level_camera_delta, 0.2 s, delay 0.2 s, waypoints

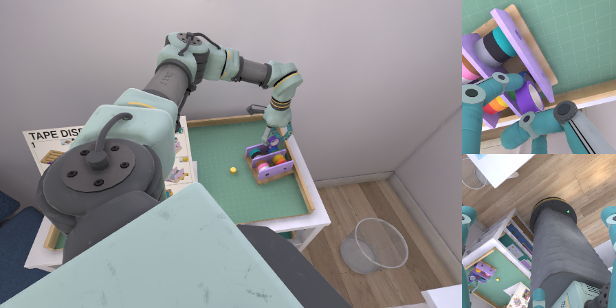R 448 141 -143, 0 100 0, -84 0 -54, 142, tips 0 -82 147, 71 41 147, -71 41 147. L 149 584 540, -1 100 0, -35 -1 94, 44, tips 0 -29 102, 27 -14 147, -28 -15 147. Base. Head 51 51. Camera 685, 0 78 62, 100 0 0

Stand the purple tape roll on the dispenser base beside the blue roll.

R500500500500501501500i500500500m500500500 L500503505513500504497t500500501i497500499m502500499 B500500500
